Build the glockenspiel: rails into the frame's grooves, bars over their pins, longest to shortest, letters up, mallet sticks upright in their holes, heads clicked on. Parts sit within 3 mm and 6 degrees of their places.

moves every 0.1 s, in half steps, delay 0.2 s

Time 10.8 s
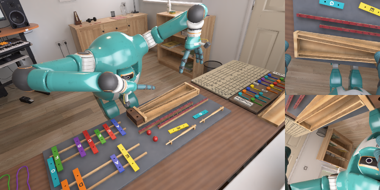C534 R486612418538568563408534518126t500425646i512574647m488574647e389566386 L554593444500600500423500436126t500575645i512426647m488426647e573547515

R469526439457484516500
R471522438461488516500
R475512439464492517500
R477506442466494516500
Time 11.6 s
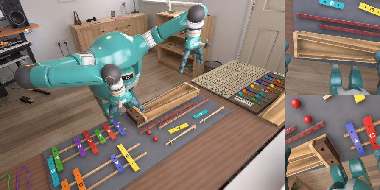C534 R473622391508598518402511486126t500425646i512574647m488574647e393564385 L554593444500600500423500436126t500575645i512426647m488426647e573547515

R491496471484500508500
R494498478489500505500
R495498485493500503500
hold
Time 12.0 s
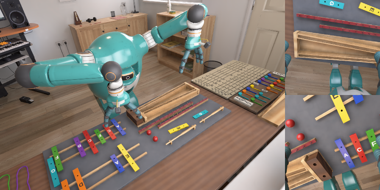C534 R470622383502600504401502484126t500425646i512574647m488574647e394564385 L554593444500600500423500436126t500575645i512426647m488426647e573547515

R499500498498500501500
R500500500
hold
hold
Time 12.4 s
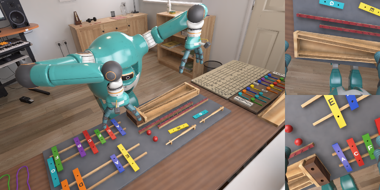C534 R469621380500600500401500484126t500425646i512574647m488574647e394563385 L554593444500600500423500436126t500575645i512426647m488426647e573547515

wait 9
Rt500499499i500501499m500501499
Rt500493496i500507496m500507496
Rt500483490i500517491m500517491
Rt500477484i500524485m500524485
Rt500479484i500523485m500523485
Rt500487488
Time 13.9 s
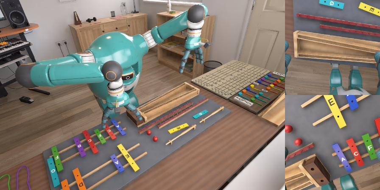C534 R469621381500600500401500484126t500422643i512577645m488577645e394563385 L554593444500600500423500436126t500575645i512426647m488426647e573547515

hold
Ri500502498m500502498
hold
L503508501500502500500t500493500i500507500m500507500
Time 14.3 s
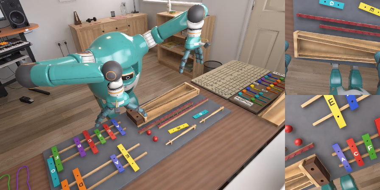C534 R469621381500600500401500484126t500399626i512602629m488602629e394563385 L554593444500600500423500436126t500575645i512426647m488426647e573547515

L510530502500506500500t500488500i500512500m500512500
L517552503500518500500t500488500i500512500m500512500
L521566503500536500500t500490500i500511500m500511500
L524572504500556500500t500493500i500511500m500511500
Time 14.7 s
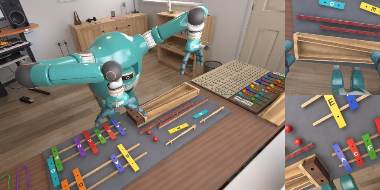C534 R469621381500600500401500484126t500398626i512602629m488602629e394563385 L555597444500600500421500439114t500566646i512435647m488435647e574548515

L524578504500570500500t500495500i500511500m500511500
L526580503500580500500t500495500i500511500m500511500e517536512
L526580503500586500500t500494500i500511498m500511498
L524580504500588500500t500493500i500511494m500511494
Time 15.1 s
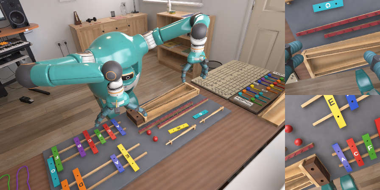C534 R469621381500600500401500484126t500398626i512602629m488602629e394563385 L560613445500600500402500479093t500558646i512448647m488448647e578557517

L524576504500584500500t500492500i500512489m500512489
L524570504497578499500t500491499i500513486m500513486
L521566503497570499500t500491495i500511489m500511489e508526507
L519562502500560500500t500491492i500510494m500510494
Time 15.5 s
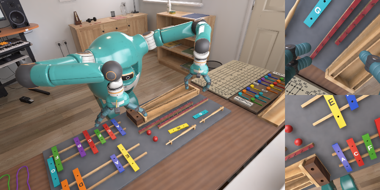C534 R469621381500600500401500484126t500398626i512602629m488602629e394563385 L566630446500600501409500541070t500550646i512463639m488463639e581565518

L517558503500552500500t500491489i500502498m500502498
L514554502500542500500t500488487i500503499m500503499
L512546501500530500500t500490491
L505536502500518500500t500492495i500502500m500502500
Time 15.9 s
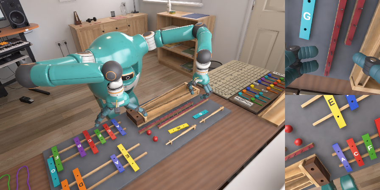C534 R469621381500600500401500484126t500398626i512602629m488602629e394563385 L570643447500600500434500575048t500537637i512473631m488473631e583572519

L503518501500508500500t500499503i500503499m500503499
L500504500t500507504i500501500m500501500
Lt500498499
hold
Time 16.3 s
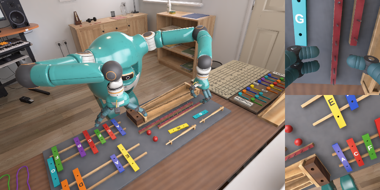C534 R469621381500600500401500484126t500398626i512602629m488602629e394563385 L571649447500600500444500583037t500529631i512475630m488475630e583575518

hold
hold
L506522508t500495500i500505500m500505500
L509542515
